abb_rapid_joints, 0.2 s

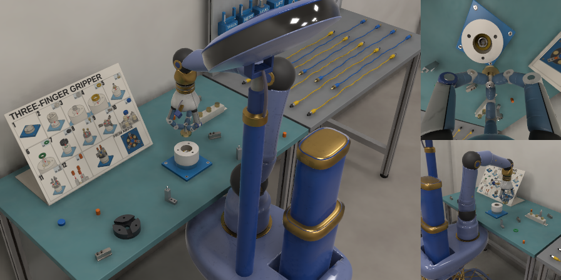R joints -57 -15 -55 118 -13 71 6, 367 -44 111, 1 0 -100, 100 2 1, 11, tips 0 -14 132, 11 6 132, -12 7 132. Torso joints 389. Base. Camera -679 967 1170, 54 -58 -61, -73 -68 1
MoveAbsJ [-56.6,-15.2,-55.0,117.6,-12.9,71.1,5.6], vmax, fine, tool0;
g_MoveTo 11.4;
Set_thumb [0.0,-14.2,132.1];
Set_index [11.1,6.4,132.1];
Set_middle [-12.4,6.8,132.1];
Set_torso [389.2];
Set_base [0.0,0.0,0.0];

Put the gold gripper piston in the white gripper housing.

MoveAbsJ [-55.0,-21.3,-45.0,121.5,-15.1,74.4,15.7], vmax, fine, tool0;
g_MoveTo 0.0;
Set_thumb [0.0,-10.3,130.0];
Set_index [5.5,3.3,128.2];
Set_middle [-6.5,3.3,128.2];
Set_base [0.1,0.1,0.0];
